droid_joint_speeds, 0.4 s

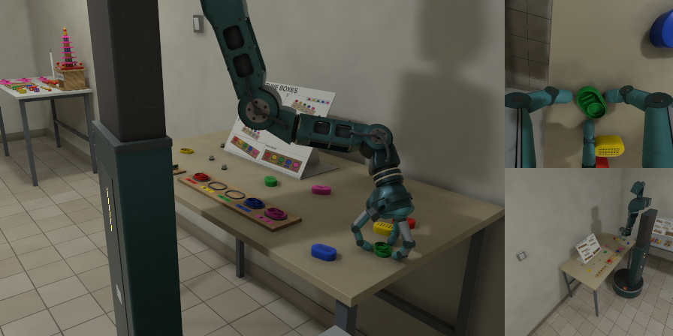R joints 37 11 71 -38 -65 -110, 354 -286 4, 0 0 -100, 12 99 0, 55, tips 0 -36 141, 31 18 141, -31 18 141. Torso joints 779. Base. Camera -328 -909 495, 46 83 -32, 88 -48 0

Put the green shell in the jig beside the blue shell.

[0.00, 0.00, 0.00, 0.00, 0.00, 0.00, 0.70, 0.000, 0.016, -0.013, -0.009, -0.008, -0.013, 0.012, -0.007, -0.013, 0.000, 0.000, 0.000, 0.000]
